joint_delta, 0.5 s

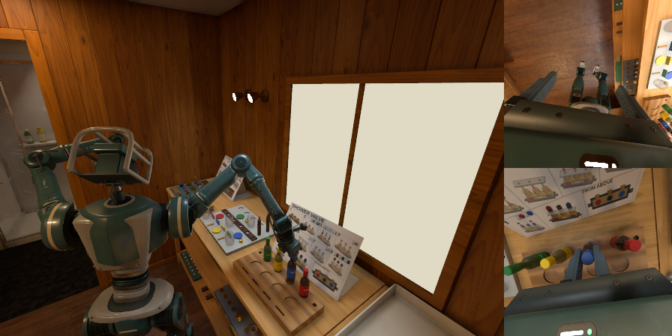R joints 150 48 74 107 -95 -52 -102, -26 -674 185, 16 -32 -93, -91 -42 -1, 20. L joints 136 30 -104 94 -50 98 -119, 400 116 435, 0 0 -100, 0 -100 0, 110. Torso joints 467. Base. Camera -795 -366 893, 93 -15 -34, -16 -99 0

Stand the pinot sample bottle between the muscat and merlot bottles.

R497508514497501509501480 L500501500501500500500500 B500500500
